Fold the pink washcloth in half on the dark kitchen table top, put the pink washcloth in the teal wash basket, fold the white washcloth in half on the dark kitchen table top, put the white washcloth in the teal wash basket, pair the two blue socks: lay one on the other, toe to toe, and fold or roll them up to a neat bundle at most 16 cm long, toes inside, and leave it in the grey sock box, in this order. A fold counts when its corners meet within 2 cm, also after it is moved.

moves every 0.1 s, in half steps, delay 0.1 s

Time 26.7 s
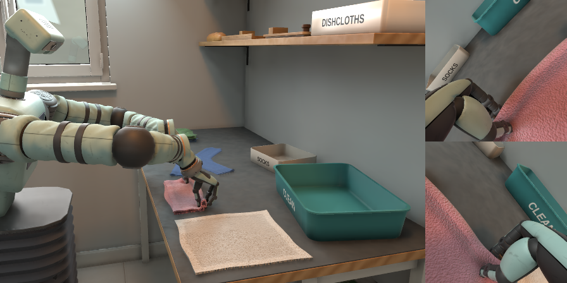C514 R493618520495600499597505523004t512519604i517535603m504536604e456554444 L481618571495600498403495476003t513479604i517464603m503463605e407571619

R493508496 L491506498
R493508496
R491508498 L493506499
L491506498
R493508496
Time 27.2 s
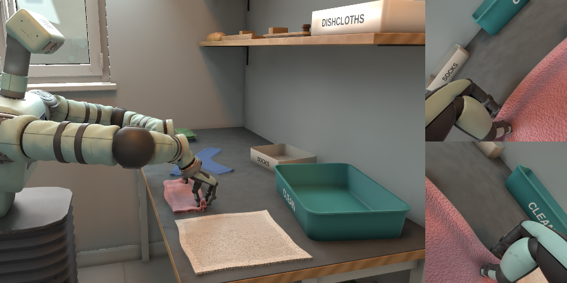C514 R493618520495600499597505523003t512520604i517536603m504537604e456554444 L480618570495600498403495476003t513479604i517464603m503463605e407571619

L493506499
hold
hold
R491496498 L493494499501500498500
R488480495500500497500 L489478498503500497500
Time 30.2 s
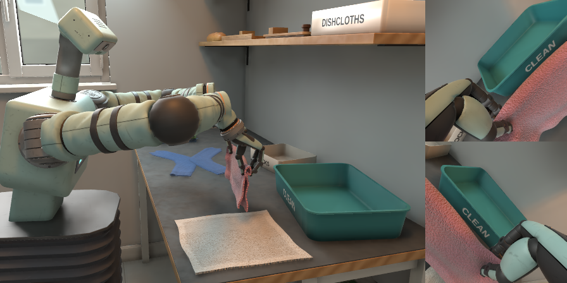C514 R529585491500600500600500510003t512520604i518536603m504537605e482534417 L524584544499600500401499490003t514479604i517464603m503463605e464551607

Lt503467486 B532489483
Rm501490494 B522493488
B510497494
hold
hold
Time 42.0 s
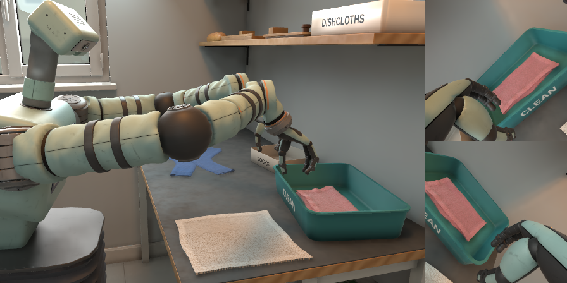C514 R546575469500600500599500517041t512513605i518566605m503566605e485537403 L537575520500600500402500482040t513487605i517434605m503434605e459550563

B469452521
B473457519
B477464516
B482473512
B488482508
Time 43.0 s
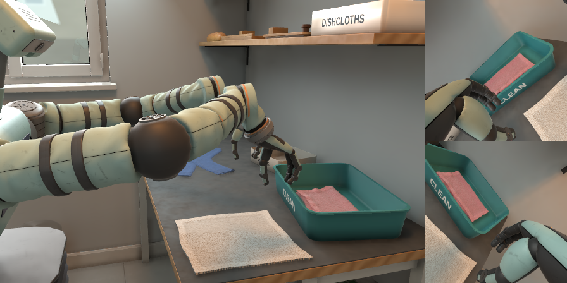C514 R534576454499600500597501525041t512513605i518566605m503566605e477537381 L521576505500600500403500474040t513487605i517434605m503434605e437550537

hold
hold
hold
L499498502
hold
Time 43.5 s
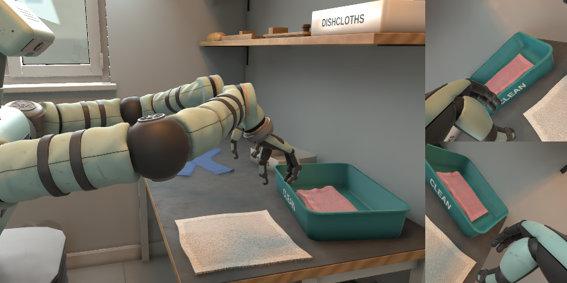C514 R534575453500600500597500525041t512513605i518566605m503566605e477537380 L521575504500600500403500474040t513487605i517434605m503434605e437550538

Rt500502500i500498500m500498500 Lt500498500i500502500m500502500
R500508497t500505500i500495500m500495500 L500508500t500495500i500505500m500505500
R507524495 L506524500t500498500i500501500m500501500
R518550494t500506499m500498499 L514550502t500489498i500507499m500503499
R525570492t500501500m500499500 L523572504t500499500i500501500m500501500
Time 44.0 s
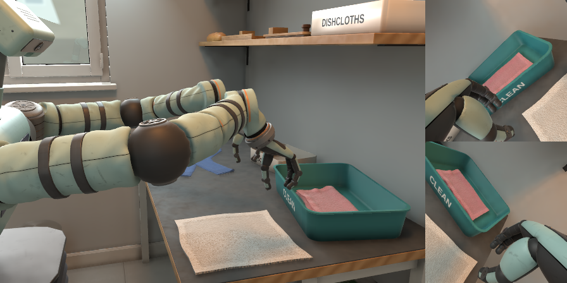C514 R535579453500600500597500525032t513517605i518561605m503562605e477539380 L522579504500600500403500474034t513484605i517437605m504437605e437551537

R528584492t500504499i500497499m500498500 L527582502t500491498i500507499m500504499
R529586491t501511498i500492499m500496500 L527586502t500503500i500499500m500501500
R528584492t500499500i500501500m500499500 L524584502498502499500i500499500
R526580491500502497500t500497501i500503501 L521580503
R519570493 L516570503t500502501m500500501
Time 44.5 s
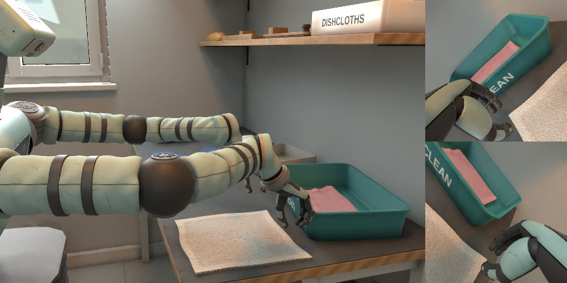C514 R545606451500600500597500525026t513521604i518559605m504560605e478555384 L531606505499600500403499475029t513481604i517440605m504439605e439565531

R510556495 L509556502501500498500
R503540497 L503540500
R498528499 L498530499
R497520497 L497520500
R497512500 L497512500
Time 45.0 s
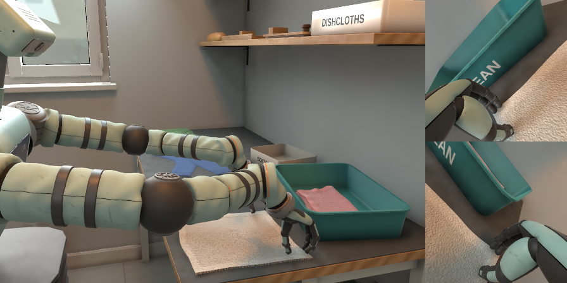C514 R547617450500600500597500524029t513518605i518561606m504560605e478561386 L532617505500600500403500475030t513482605i517439605m504439606e440571528

R497506500 L496504499
hold
Rm500501501
Rt500499500 Lt500501500
Rt500503500i500497500m500499501 Lt500498500i500501501m500502500
Rt500506500i500494500m500495500 Lt500495500i500504500m500506500
Li500505500
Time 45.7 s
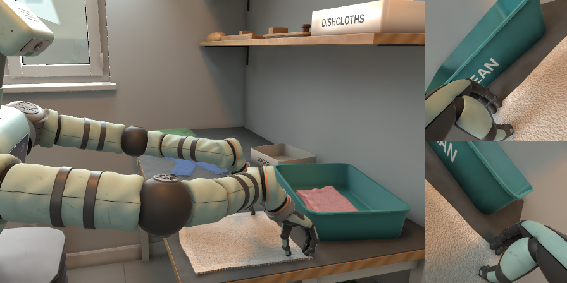C514 R547618450501600500597500524029t512519605i518560606m504560605e478562386 L532618505500600500403500475029t513481605i517439606m504440606e440571527

Rt500506500i500493500m500494500 Lt500494500i500507500m500506500
Rt500506500i500493500m500495500 Lt500494500m500506500
Rt500506500i500492500m500495500 Li500506500m500506500
Rt500507499i500491499m500494499 Lt500494499i500507499m500506499
Rt500508499i500491499m500494500 Lt500493499i500507499m500507499
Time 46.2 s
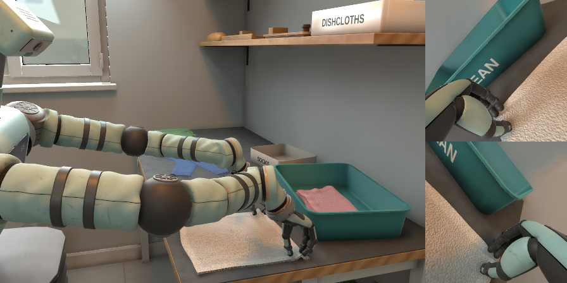C514 R547618450501600500597499524015t512524605i518551606m504552605e478562386 L532618505500600500403500475015t513476605i517448606m504449606e440571527

Rt500508499i500491499m500495500 Li500506500
Ri500492499m500495500 Lt500494500i500505500m500505500
Rt500507499i500492498m500494499 Lt500495500i500505500m500505500
Rt500507500i500492498m500494500 Lt500494500i500507500m500505500
Rt500502499m500495500 Lt500492499i500507499m500506499
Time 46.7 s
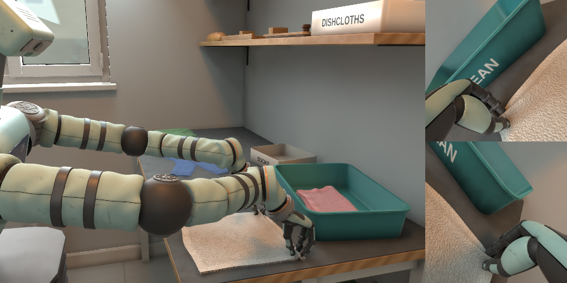C514 R547618450500600500597500524003t512529605i518544606m504546606e478562386 L532618505500600500403500475004t513471605i517454606m504455606e440571527

Rt500504499i499498499m500498499 Lt500496499i500507498m500506499
Rt501516495i498491496m500494497 Lt500495498m500505499
Rt503528489i497484493m501491495 Lt501484495i499509497m500505498
Rt505537481i497477488m501487493 L497502500t502472489i498516493m501508495
Lt504462481i497522488m501511492
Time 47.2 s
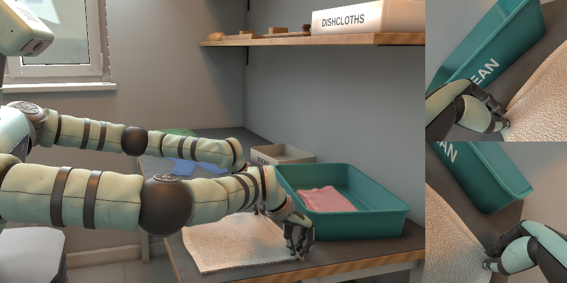C514 R547618450500600500597500524001t513530605i518542605m504545606e478562386 L532618505500600500403500475001t513471606i518457606m503458606e440571527

hold
Li497522488m500512493
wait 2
R488492495501500498500e501490490 L490492497500500497500
R477480493502500494500 L478478495502500494500
R461460490503500487500 L461460490505500488500
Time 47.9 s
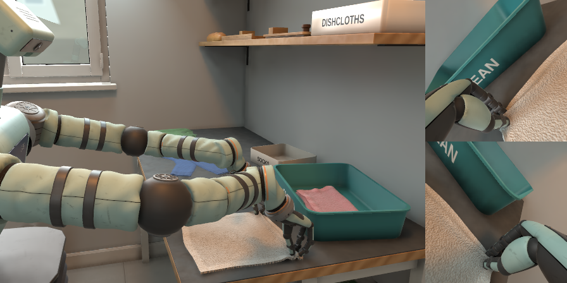C514 R545617450501600501597499524000t512530605i518542605m503544606e478560383 L531617505502600500403501475000t514469606i518457606m505457606e438571530

R444444486504500483500 L442444485504500483500e470490556
R426442482505500478500 L426444482505500478500
R418450479505500475500 L416452481505500475500
R413464478507500474500 L415464480507500474500
R413480478508500472500 L415480480508500472500m499513492
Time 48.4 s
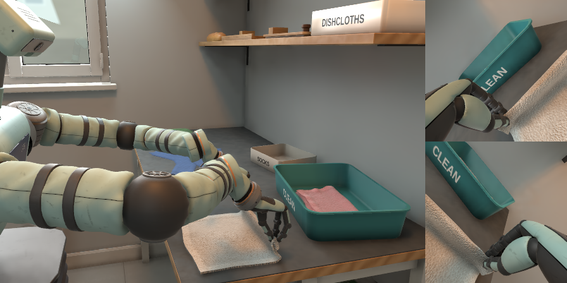C514 R528604446522597505595478524000t512531605i518542605m503544606e476554364 L514604501521598506405522476000t513469605i518456606m505456606e427571546

R416502478506500471500 L415502480506500471500
R420520479506500471500e490536475 L418518479506500471500e459542520
R428528483505500475500 L426528482508500475500e466544513
R436532485504500480500 L438532483506500481500e469544505
R448536487503500487500 L448534487503500487500e473540501
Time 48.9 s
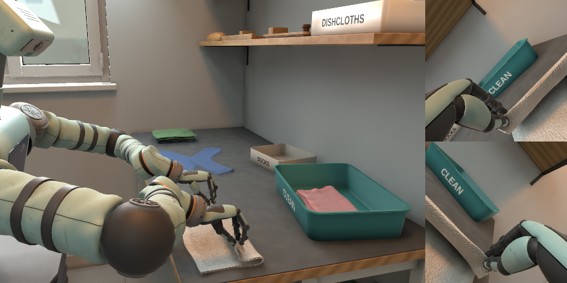C514 R508608440546588511586453522000t513531605i518542606m503544606e473564357 L493608496545588512414547478000t513468605i518456606m503458606e416582552

R457534489502500491500 L458532488502500491500e477534499
R467526493502500494500 L468526491502500494500e484526497
R478516495 L480516496501500496500
L489508498
R497500500498500499500
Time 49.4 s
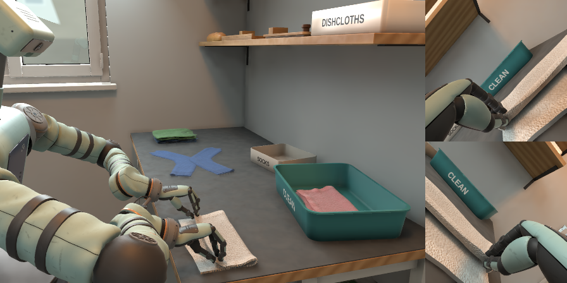C514 R499615438551585514582447521000t513531605i518542606m503544606e471571356 L485615494552585513418553479000t513468605i518456606m503458606e412588551

hold
hold
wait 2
L500498500
R498500499
L499498502
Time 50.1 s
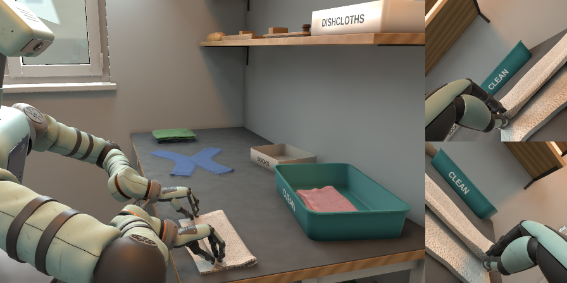C514 R499615438552585513582447521000t513531605i518542606m503544606e471572356 L485615494552585513418553479000t513468605i518456606m503458606e412588551

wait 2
Rt504534482
Rt503525488i498486493m501494496 Lt502475488i498515493m501505496
R500496500t501506496i500501498m500504498 L498496499t500494496i499498499m501494499
Rt500493499i499513500m500511499 Lt499508499i499491499m501489500
R497496500t499490500i499516501m500512500 Lt499511499i500487499m500487500
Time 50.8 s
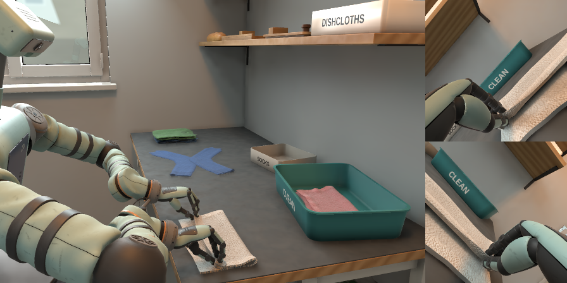C514 R500615438551585513582447521002t513531604i519545605m503546605e471572356 L485615494552585513418553479001t513468604i518454606m503455605e412588551

Rt500489501i498514500m500511501 Lt500512500i500488499m500487500
Rt500494500i500506499m500505500 Lt500507500i500493500m500494500
Rt500498500i500500499m500501500 Lt500502500i500499500m500499500
Rm500499500
R498496499 Lt500498500i500499500m500499500
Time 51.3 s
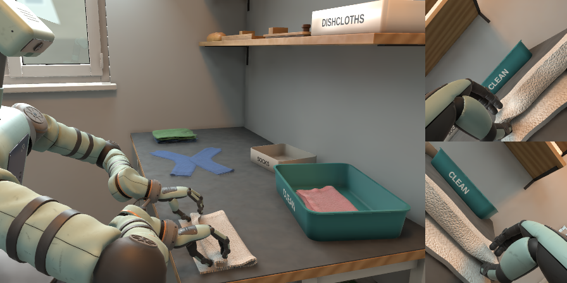C514 R499615438551585513582447521023t513521604i518558605m503557605e471572356 L485615494552585513418553479023t512479604i517443605m504443605e412588551

R498494499t500501500i500499500 L498494499t501494500i500501500m500500499
R497492500 L498492499t501490498i500504499m500502499
Lt501488497i500506498
R497494500 L497494500t500492498i500505499m500503500
R496492499 L497492500t500498500i500501500m500501500
R490490497 L489492498t500503501i500499501
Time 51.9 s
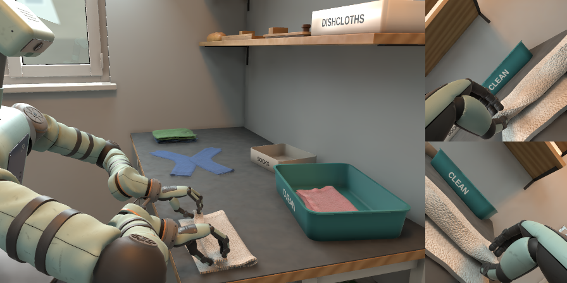C514 R499614438551585513582447521022t513522604i518557605m503557605e471571356 L485614494552585513418553479008t513467602i517448604m504445604e412588552

R480490493 L478490495m500500501
R470490492 L468488491t500504501i500498501
R462486492e497506497 L464486490t499509502i500497501m500498501e493506499
R462474492500500503500 L465476491500500503500e497502500
R470462492498500506500 L470464492499500507500e501502498
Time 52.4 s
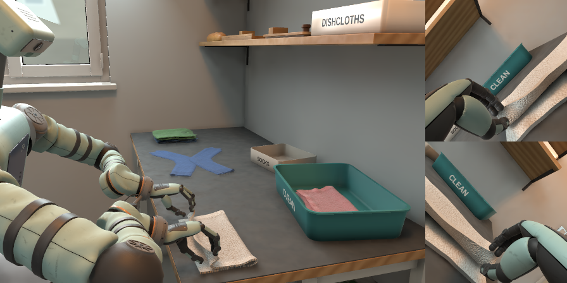C514 R492611437551585513582447521022t513522604i518557605m503557605e470573355 L478611492551585513418553479017t513474604i517445605m504444605e410590552

R490448497497500510500 L487446497497500510500e514492496
R506436502497500513500 L507434501497500513500e525478495
R512442505497500513500 L513442503498500511500e528474495
R510456503498500509500 L511456502498498509500e522478495
R506474502499500504500 L506474502
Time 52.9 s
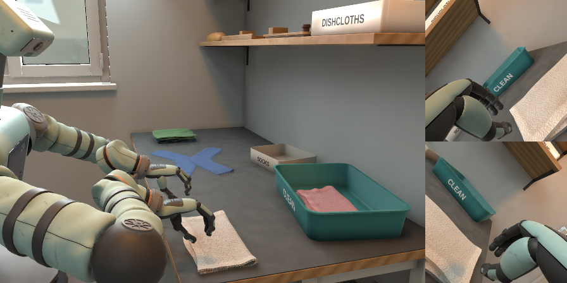C514 R491599436543590511587456522022t513522604i518557605m503557605e472564354 L477599492543590511413544478022t512478605i517444605m503443605e414586551

L500488500499500502500
hold
hold
R509502502499502504500t500496500i500503500m500503500 L507502501500500506500t500502500i500498500m500498500
R520508507498502511500t500491500i500509500m500509500 L521508503498500511500t500507500i500492500m500493500
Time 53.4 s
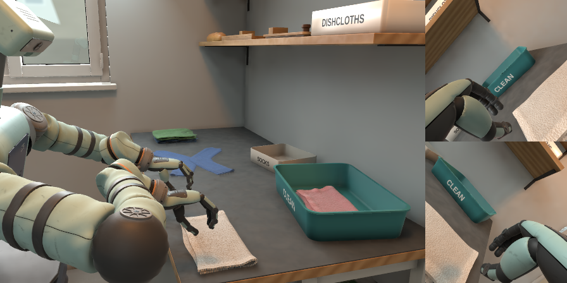C514 R492596437541591511588458523022t513522604i518557605m503557605e472561354 L478596492541591510412542478022t512478605i517444605m503443605e415585551

R534516513496500520500t500487500i500512500m500512500 L537516506494500519500t500513500i500487500m500487500
R547522516493498526500t500490500i500510500 L550522509493500526500
R554524520492498530500 L557524510492500530500
R557524520491500532500m500502500 L559526508492500530500m500498500
R557526520494500532500 L559526508492500530500
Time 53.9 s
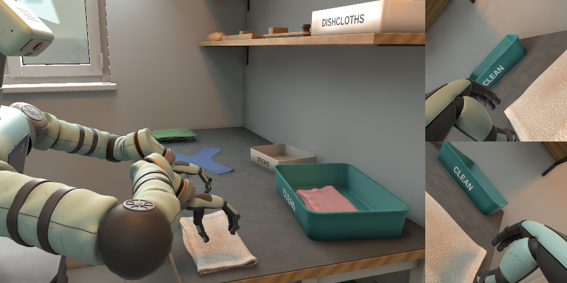C514 R504603441519598504595481524047t512510604i518569605m503569605e474559359 L490603494518598505405519476047t512490605i518431605m503430605e422581547

R552526519494500529500 L556526508491500529500
R542526515495500525500 L546526508493500523500
R532528512496500517500 L532526506496500517500
R516528506498500509500 L516528503498500509500
R503530503 L504528501
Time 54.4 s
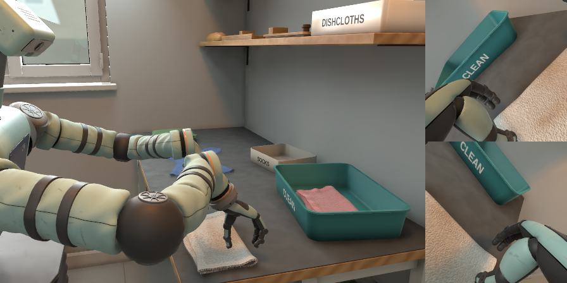C514 R515610445496600499597504524048t512509604i518570605m503569605e476561366 L502610496496600499403496475048t512491605i518431605m503430605e428579541

R498528499500500500500 L498528499500500500500
R498526499 L498526499
R498520499 L498520499
R497512500 L497512500
L497506500
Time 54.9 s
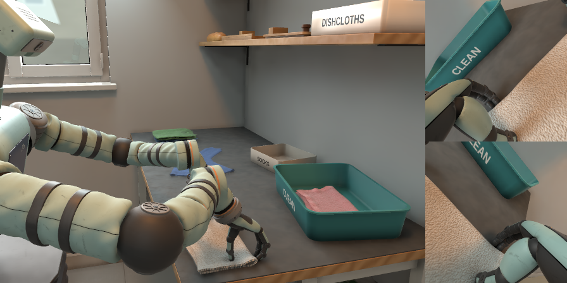C514 R516618445495600499597505525048t512509604i518570605m503569605e476565367 L503618496495600499403495475048t512491605i518431605m503430605e427583540

R498506499 Lt501500500
hold
Rt501499500
Rt501503500i500497500m500498500 Lt501497500i500503500m500503500
Rt501505500i500495500m500495500 Lt501495500i500505500m500505500
L497506500
Ri500495500m500495500 Li500505500m500505500
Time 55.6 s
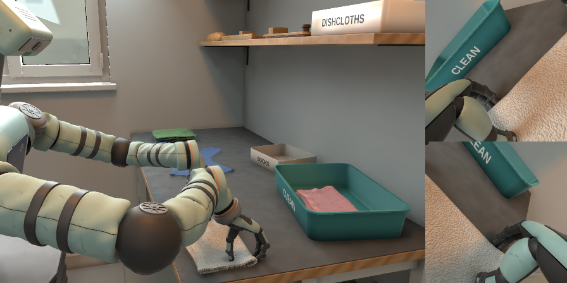C514 R516618445494600499597506525046t512509604i518568605m503568605e476566368 L503618496495600499403495475046t512491604i517432605m503432605e427583540

Rt501505500i500495500m500495500 Lt501495500i500505500m500505500
Ri500495500m500495500 Lt501495500i500505500m500505500
Rt501501500i500495500m500495500 Li500506500m500505500
Ri500495500m500495500 Li500506500m500505500
Ri500495500m500495500 Lt501499500i500506500m500505500
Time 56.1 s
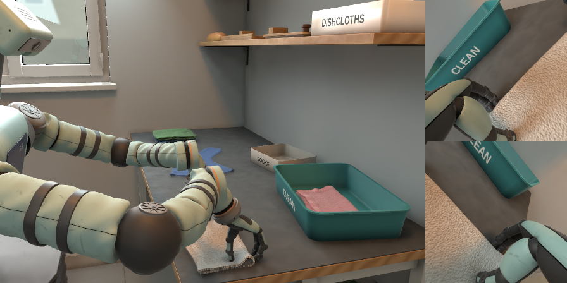C514 R516618445494600499597506525038t512510604i518561605m503560605e476566368 L502618496495600499403495475039t512490604i517437606m503440605e427583540

Ri500495500m500495500 Li500507500m500505500
Ri500495500m500495500 Li500508499m500505500
Ri500494500m500495500 Li500509499m500505500
Ri500494499m500495500 Li500508499m500506500
Ri500493499m500495500 Li500506500m500506500
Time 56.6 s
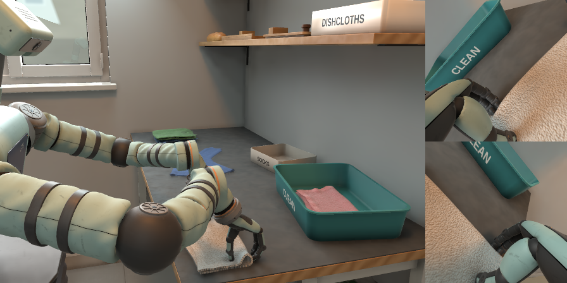C514 R516618445495600499597505524033t512509604i518557606m503552605e476566368 L503618496495600499403495475031t512490604i518446605m504448606e427583540

Ri500493500m500495500 Li500505500m500506499
Rm500495500 Li500505500m500506500
Ri500495500m500495500 Li500506500m500505500
Ri500494500m500495500 Li500505500m500505500
Ri500493500m500495500 Li500506500m500506500
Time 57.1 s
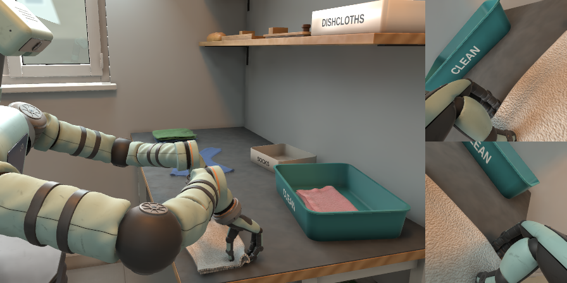C514 R516618445494600499597506525025t512509604i518549606m503546605e476566368 L503618496494600499403494475023t512490604i518452606m504456606e427583540

Ri500494500m500494500 Li500506499m500505500
Ri500493498 Li500506499
Rt501511500i499494498m500498499 Lt501489499i500505498m500502498
Rt502524497i498488495m501494496 Lt502476496i499511495m501506496
Rt503536491i498483491m501490494 Lt503465491i498516491m501510494
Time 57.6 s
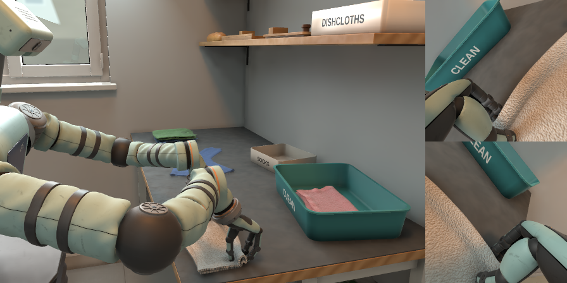C514 R516618445494600499597506525016t512510604i518538604m503539606e476566368 L503618496494600499403494475015t512490604i518461604m503462605e427583540

Rt504538488i497483490m501489494 Lt504463488i497515491m501510494
R503506500t504535488 Lt504466488
R501506498t504536487i497485490 L502506501t504465488i497515491
R498506499 L499504502i497515490
Rt504536487 L497504500t504465487
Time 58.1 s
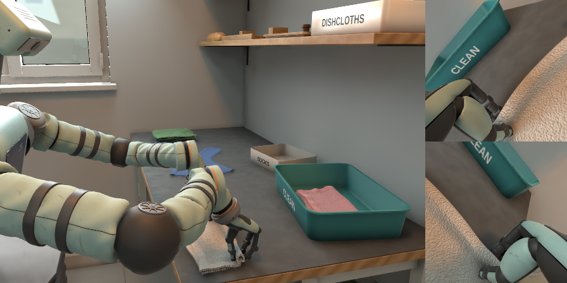C514 R515618445494600499597506525005t512518604i517535603m504536604e475566368 L502618495494600499403494475004t512482604i517466602m503464604e427583540

R498506499 L497506500t504465487
R497506497 L496506502
Rt504535486
R497506497t504535486 L497506500
L494506500
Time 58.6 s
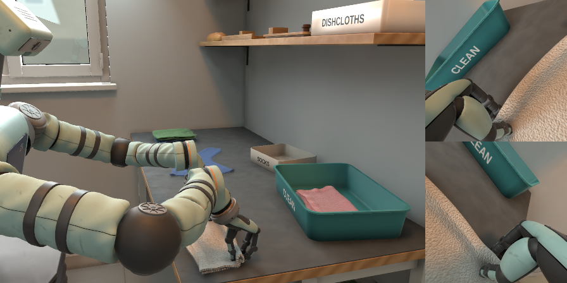C514 R515618445494600499597506525004t512519604i517536603m504537605e475566367 L502618495495600499403494475004t512480604i517464603m503463605e426583540

R496506499 L494506500
R494506498 L494506500
R494506498 L493506499
R494506498 L493506499
R494506498 L493506499
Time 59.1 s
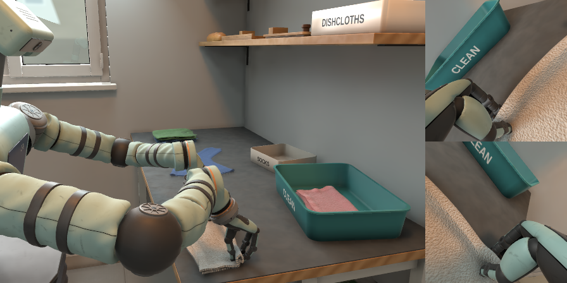C514 R514618445495600499597506525004t512520604i518536603m504537605e475565367 L501618495495600499403495475003t512479604i518464603m503462605e426583541

R494506498 L491506498
R494506498
hold
hold
R491494498 L493494499501500498500
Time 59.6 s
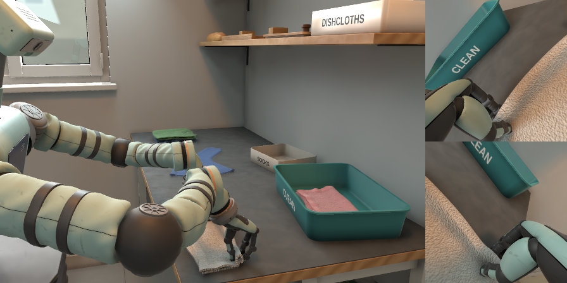C514 R514618445495600499597505524004t512520604i518536603m504537605e475565366 L501618495495600499403495475003t512479604i518464603m503462605e426584541

R490480497500500497500 L489478498501500496500
R487456497501500493500e502474491 L487456497502500494500
R484434497502500491500 L484434497502500494500
R483420496 L484420497501500496500
R485414495500500497500 L485412495501500496500
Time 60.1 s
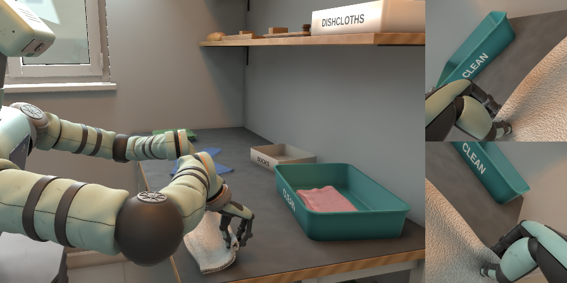C514 R511607444499600500597501525004t512520604i518536603m504537605e476560364 L498607495499600500403499475003t512479604i518464603m503462605e426580543

R487410497 L487410497
R490410497500500500500 L489410498
R491428498 L491428498
R491450498 L491452498
R496474499 L496474499
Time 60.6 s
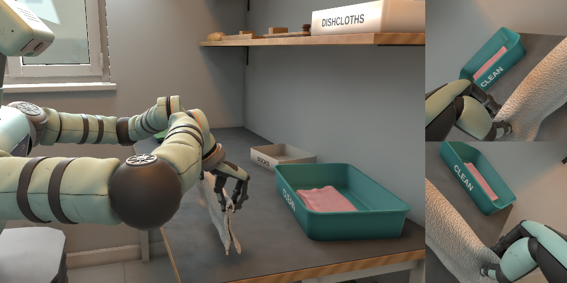C514 R509586443500600500597500525004t512520604i518536603m504537605e476547363 L496586494501600501403501475003t512479604i518464603m503462605e430567544

hold
hold
hold
hold
hold
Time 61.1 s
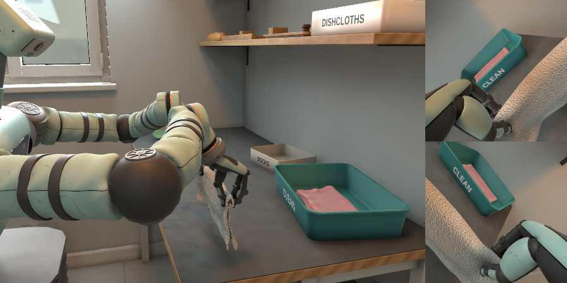C514 R509584443500600500597500525004t512520604i518536603m504537605e475545363 L496584494500600501403500475003t512479604i518464603m503462605e430565545

hold
B503505498
B510514494
R499498504 B517524489
B522533485
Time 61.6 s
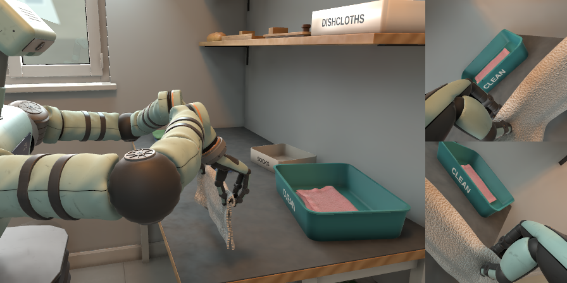C514 R511584446500600500597500523004t512520604i518536603m504537605e477545368 L499584497500600501403501477003t512479604i518464603m503462605e435565550

B527540482
B532545480
B535549478
B536552477
B537552476
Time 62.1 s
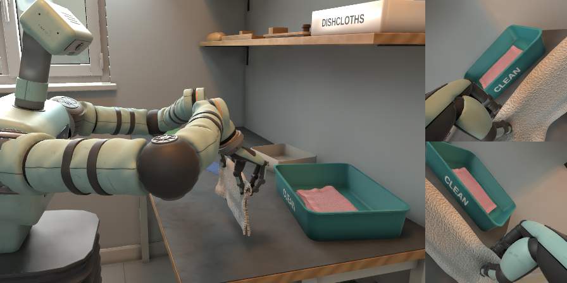C514 R523584464500600500599500515004t512520604i518536603m504537605e482545387 L515584516500600501401500484003t513479604i518463603m503462605e455565572

L496496502 B536550477
B533547479
B528541482
B523534485
B518526488
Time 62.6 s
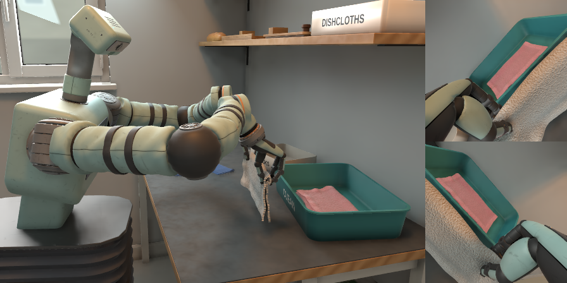C514 R535584479500600500600500508004t512520604i518536603m504537605e488545403 L531585531500600500400500492003t513479604i518463604m503462605e473565590

B512517492
B505507497
hold
hold
hold
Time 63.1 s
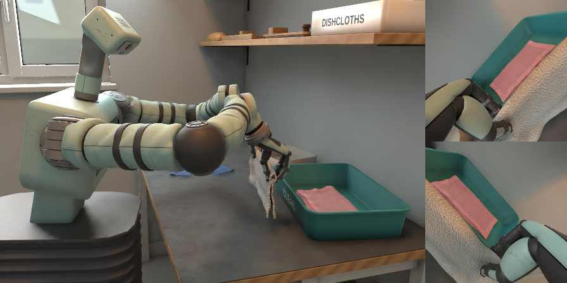C514 R538584482500600500600500506004t512520604i518536603m504537605e491545409 L535584534500600501400500494003t513479604i518463604m503462605e480564596

hold
hold
hold
hold
hold
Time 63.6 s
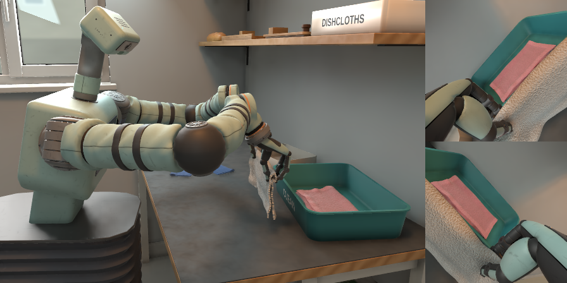C514 R538584482500600500600500506004t512520604i518536603m504537605e491545409 L535584534500600501400500493003t513479604i518463604m503462605e480565596

hold
hold
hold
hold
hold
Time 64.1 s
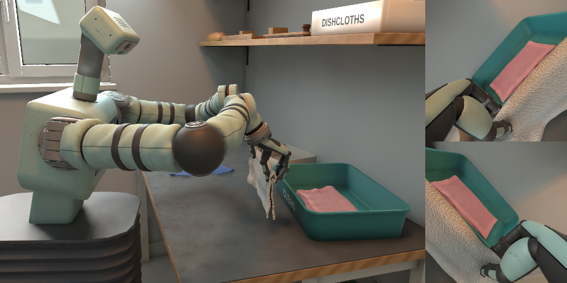C514 R538584482500600500600500506004t512520604i518536603m504537605e491545409 L535584534500600501400500493003t513479604i518463604m503462605e480565596

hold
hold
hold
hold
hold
